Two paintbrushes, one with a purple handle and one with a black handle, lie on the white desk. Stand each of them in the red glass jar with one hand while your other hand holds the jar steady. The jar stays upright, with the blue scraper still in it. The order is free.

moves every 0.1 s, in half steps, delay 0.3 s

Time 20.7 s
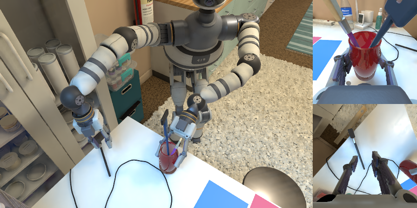C548 R444661351513599496597489523039e470592411 L505664337451537421415500552065e589628418

R489504504502484510500
R494502503501492506500
hold
hold
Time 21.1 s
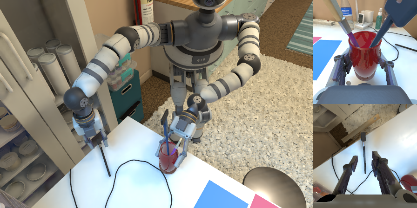C548 R440663353502600499592499540039e471592411 L505664337451537421415500552065e589628418

R500508500
R500516500500498500494
R498530502
R498542502
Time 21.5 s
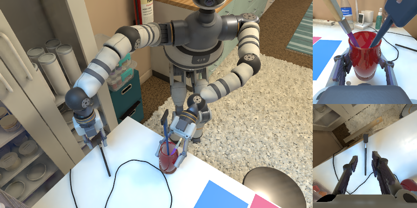C548 R439663353500600499591500542039e472592411 L505664337451537421415500552065e589628418

R498550502500498500500
R500550502
R500542502
R500532500
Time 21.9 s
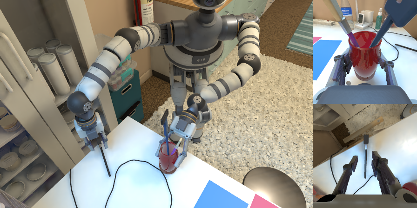C548 R439670353500600500590500543033e471595410 L505664337451537421415500552065e589628418

R500520500
R500512500
hold
hold
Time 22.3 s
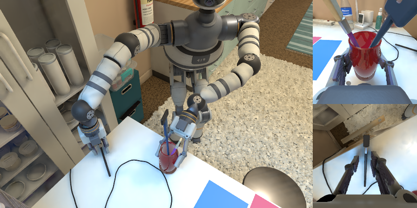C548 R439678353500600500590500544033e471597409 L505664337451537421415500552065e589628418

hold
R500506500500500500490
R500506500500500500490
R500506500500500500490
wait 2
R498506500500500500490
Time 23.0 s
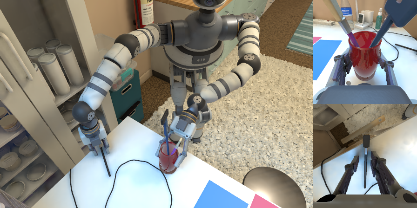C548 R439678353500600500590500544032e471598409 L505664337451537421415500552065e589628418

R498506500500500500490
R498504500500500500491
R500504500500500500493
hold
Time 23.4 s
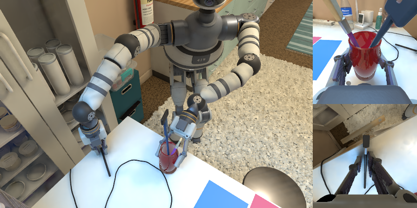C548 R439678353500600500590500544013e471598409 L505664337451537421415500552065e589628418

hold
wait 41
R504492499
R508480499
R516460497500502498500
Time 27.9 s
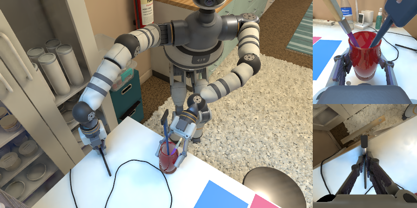C548 R439678353500600500590500544008e471598409 L505664337451537421415500552065e589628418

R522446496499508496500
R527442493497516493500
R529448490497522486500
R529460490496528480500
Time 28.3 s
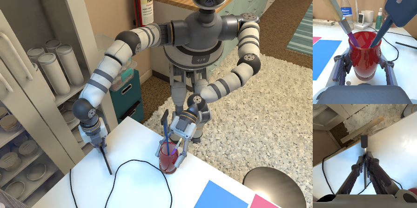C548 R442671353501600500591499542008e472594410 L505664337451537421415500552065e589628418

R528466489498534478500
R528470489498536478500
R528472489500536478500
R528472489499536476500
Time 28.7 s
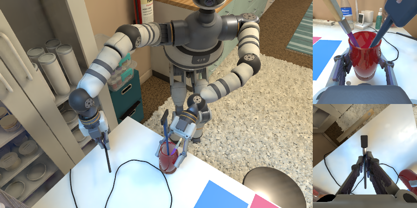C548 R448662351512599496596489524008e472590412 L505664337451537421415500552065e589628418

R528472489501534475500
R526472489503534475500
R528472489503534475500
R528472489505534475500
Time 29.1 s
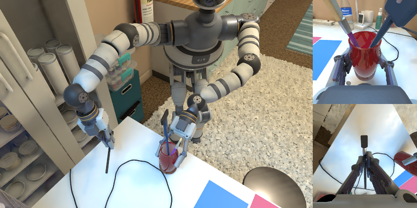C548 R454657349526596491596474500008e470590413 L505664337451537421415500552065e589628418

R528470489507532474500
R526472489509532474500
R526472489509532472500
R528470489509532472500
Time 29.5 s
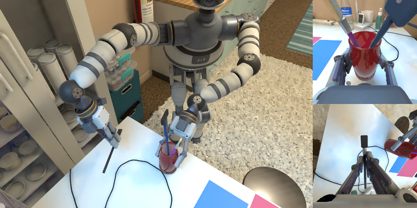C548 R459651347540591487588458476008e468591413 L505664337451537421415500552065e589628418

R528470489509530474500
R528470489511530473500
R526470489513530471500
R526472489515528471500
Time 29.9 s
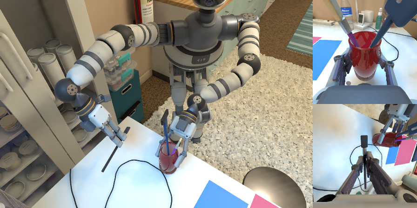C548 R465645344552583483571446456008e466591414 L505664337451537421415500552065e589628418

R526472489517526470500
R528472489517526470500
R528470489517526470500
R528470489517524470500
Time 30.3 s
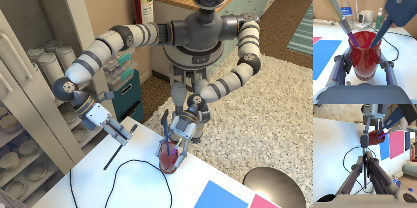C548 R470639342564574480549440437008e465593414 L505664337451537421415500552065e589628418

R526470489519522470500
R526470489521522470500
R526470489521522470500
R526470489521520470500
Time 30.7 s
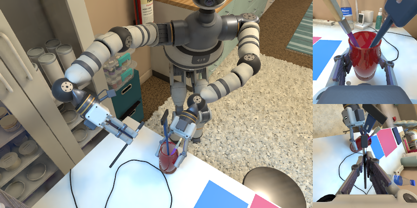C548 R476633340574563477525441423008e464594414 L505664337451537421415500552065e589628418

R526470489521518470500
R526470489522518467500
R526470489522518467500
R526470489524516467500e507500497
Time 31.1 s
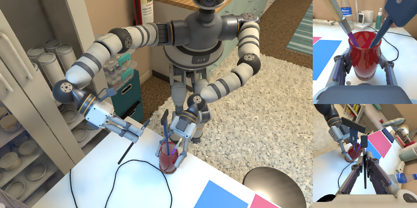C548 R481628338582552474505449414008e463594413 L505664337451537421415500552065e589628418

R528468489525514469500
R528470489525512469500
R528472489527512468500
R535476489526510467500
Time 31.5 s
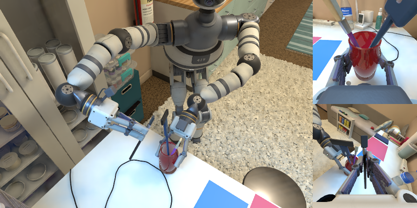C548 R487621336589536472483468407008e464595413 L505664337451537421415500552065e589628418

R545480491526510467500
R554490494523508471500
R554496496520506476500
R544502496515504481500
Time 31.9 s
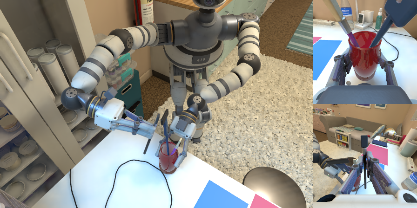C548 R494616334593521470472491405008e465594413 L505664337451537421415500552065e589628418

R530502498510504488500
hold
hold
R500500500
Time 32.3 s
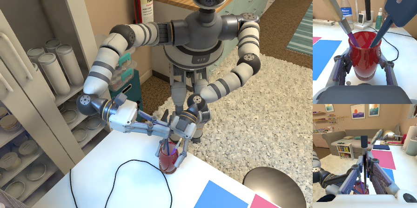C548 R502616333594512469468505405008e467591413 L505664337451537421415500552065e589628418

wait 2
R500508500500500498500
R498516500498500498500
R496534503497500496500
R494550503497500496500
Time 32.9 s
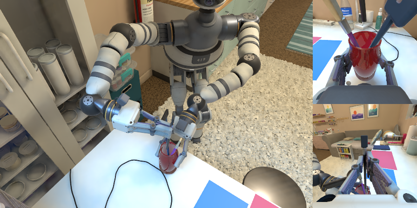C548 R504616333594512468468506406008e467590413 L505664337451537421415500552065e589628418

R493566503
R493576503
R493576503
R493570503
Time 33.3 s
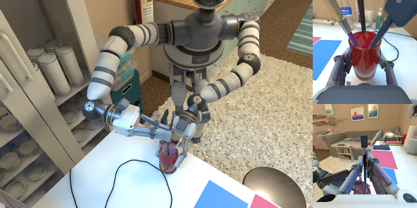C548 R503623333594509468468506406008e466595412 L505664337451537421415500552065e589628418

R494556501
R496542501
R498526500
R498516502500500500520
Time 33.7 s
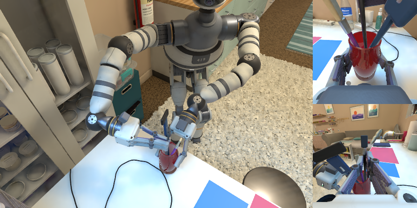C548 R502636334594508468468506406008e464601410 L505664337451537421415500552065e589628418

hold
hold
hold
hold
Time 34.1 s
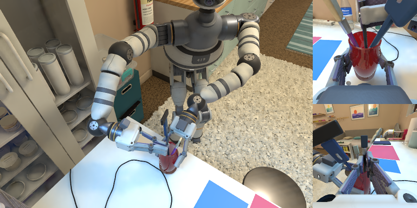C548 R501643334595508468468506405008e464606409 L505664337451537421415500552065e589628418

hold
hold
R494500501
R485500505
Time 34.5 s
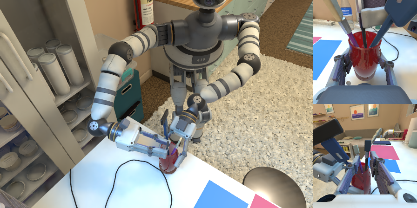C548 R501643334594508468468506405028e464606409 L505664337451537421415500552065e589628418

R469500510
R458498514
R454496517e487504505
R454498517e489504506
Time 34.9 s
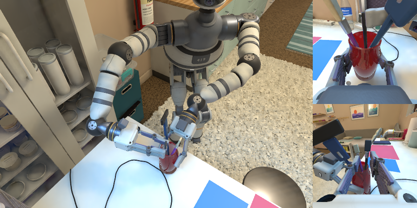C548 R498643335594509468468506406028e463606410 L505664337451537421415500552065e589628418

R466498513e489506504
R477498506e489506506
R489500504
hold
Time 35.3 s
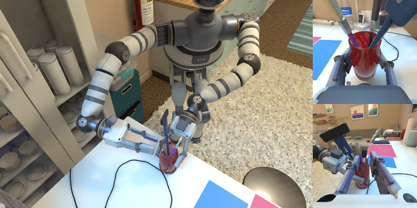C548 R489642338594509468468506406028e460607411 L505664337451537421415500552065e589628418

hold
hold
R494502503 L500500500500500500534
R483500507500500500540
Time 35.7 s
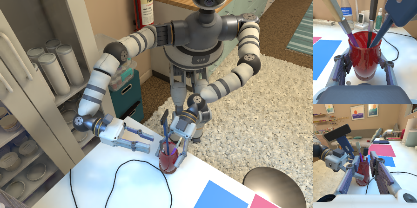C548 R488642339594509468468506405028e459607412 L505664337451537421415500552065e589628418

R466500515500500500540
R453500521500500500540
R448502524500500500540
R448502524500500500529
R459500520 L503496507
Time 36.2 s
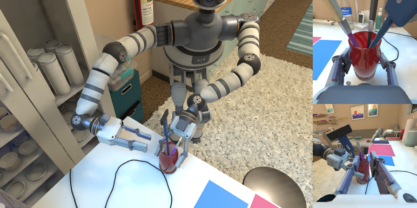C548 R484642340594509468468506406028e457608413 L505664337451537421415500552080e589628418

R474500513 L509490517
R489500506 L520480533
L531470547
L541460564
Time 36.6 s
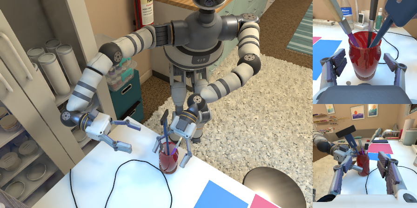C548 R474642344594509468468506406070e453610415 L505664337451537421415500552100e589628418

L544456571
L543458567
L537464558
L526474542
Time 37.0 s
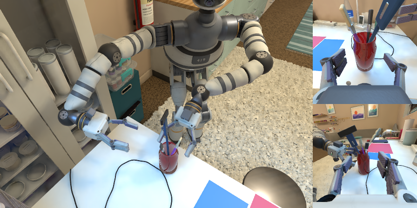C548 R473642345594509468468506405070e452611416 L512658348451537421415500552100e604622416

L517484527
L508492513
hold
hold
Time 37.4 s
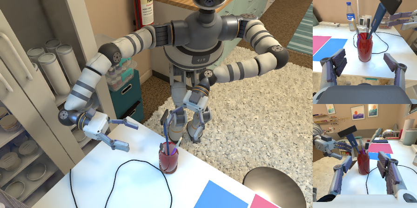C548 R473642345594508468468506405070e452610416 L519651359451537421415500552100e613617416

hold
hold
hold
hold
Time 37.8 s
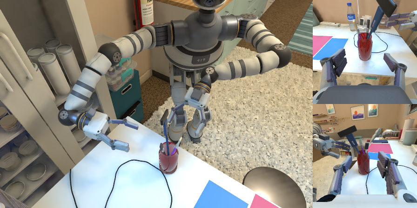C548 R473642345594509468468506406070e452610416 L519651360451537421415500552100e613617416

hold
hold
hold
hold
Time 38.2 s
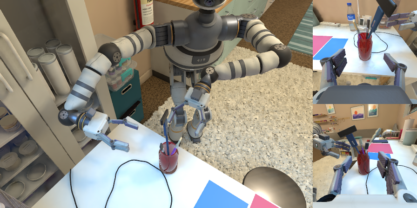C548 R473642345594509468468506406070e452610416 L519651360451537421415500552100e613617416

hold
hold
hold
hold
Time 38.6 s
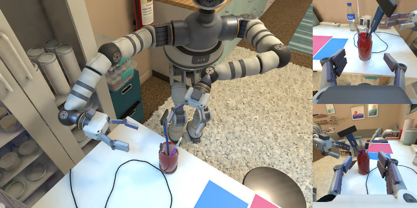C548 R473642345594509468468506406070e452610416 L519651360451537421415500552100e613617416

done
